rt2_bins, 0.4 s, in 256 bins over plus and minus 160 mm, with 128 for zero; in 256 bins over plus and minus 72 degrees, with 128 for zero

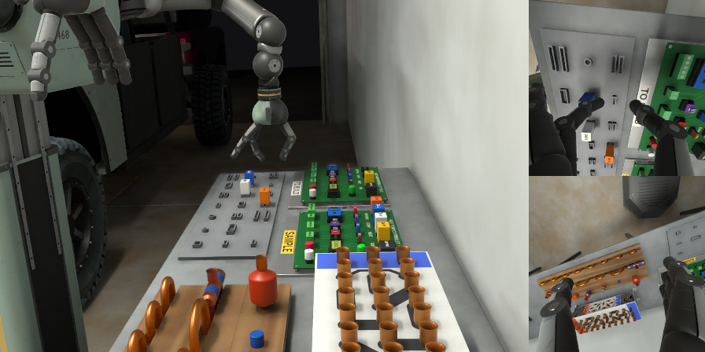R 404 -358 375, 0 0 -100, 0 100 0, 126, tips 0 -75 145, 23 74 147, 0 74 147, -23 74 147. L 374 398 84, -1 0 -100, 96 28 -1, 36, tips 0 28 144, 23 -99 132, 0 -26 147, -23 -98 133. Base. Camera 929 -999 448, -37 89 -27, 93 37 -6

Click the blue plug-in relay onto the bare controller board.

0 128 128 128 128 128 128 0 128 128 128 128 128 128 128 128 128 128 128 128 95 97 123 129 127 127 177 128 128 128 128 127 127 128 128 128 128 127 128 128 128 128
